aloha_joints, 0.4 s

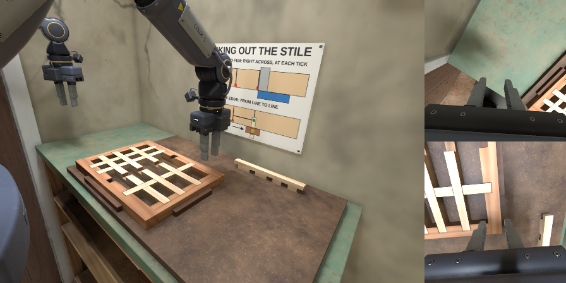R joints -13 46 -19 79 -8 56 -86, 559 -212 97, 0 0 -100, 100 0 0, 32. L joints 27 12 22 111 -29 60 -139, 391 299 175, 0 0 -100, 51 -86 0, 32. Torso joints 465. Base. Camera 148 -560 341, 72 60 -36, 65 -76 5
[0.463, 0.207, 0.383, 1.931, -0.502, 1.039, -2.434, 0.29, -0.226, 0.807, -0.332, 1.382, -0.134, 0.978, -1.506, 0.29, 0.465, 0.000, 0.000, 0.000]

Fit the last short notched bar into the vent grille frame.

[0.463, 0.207, 0.383, 1.931, -0.502, 1.040, -2.434, 0.29, -0.037, 0.986, -0.293, 0.942, -0.111, 1.184, -1.657, 0.29, 0.465, 0.000, 0.000, 0.000]
